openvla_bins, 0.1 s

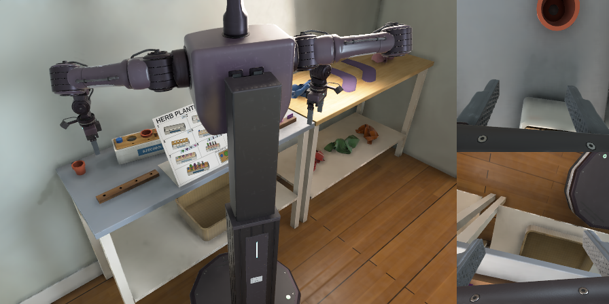R 372 -157 1522, 4 81 59, -53 51 -68, 110. L -572 -21 1524, 4 81 59, -46 -51 73, 74. Base. Camera 985, -4 -80 -59

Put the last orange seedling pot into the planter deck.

127 128 126 129 128 128 255 127 129 127 129 128 128 171 121 143 121
